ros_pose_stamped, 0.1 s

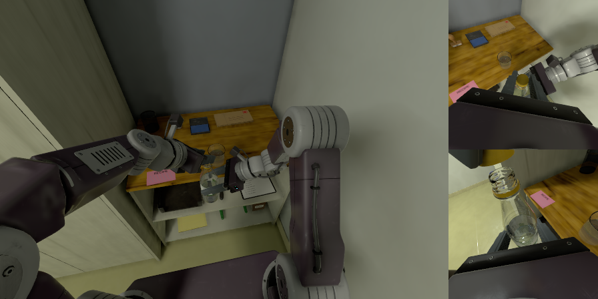R 424 -29 915, 22 78 -58, 96 -27 0, 60. L 423 -36 1065, 49 -51 -70, -73 -69 -1, 31. Camera 20 -16 1517, 68 -13 -73, -19 -98 0
right_pose: {position: {x: 0.4243, y: -0.0295, z: 0.9148}, orientation: {x: -0.709, y: -0.538, z: -0.364, w: 0.274}}
right_gripper: {position: 0.0602}
left_pose: {position: {x: 0.4228, y: -0.0360, z: 1.0652}, orientation: {x: 0.847, y: -0.366, z: 0.356, w: 0.149}}
left_gripper: {position: 0.0305}

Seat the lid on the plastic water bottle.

right_pose: {position: {x: 0.4244, y: -0.0295, z: 0.9152}, orientation: {x: -0.709, y: -0.538, z: -0.364, w: 0.274}}
right_gripper: {position: 0.0509}
left_pose: {position: {x: 0.4204, y: -0.0380, z: 1.0635}, orientation: {x: 0.847, y: -0.368, z: 0.353, w: 0.151}}
left_gripper: {position: 0.0210}
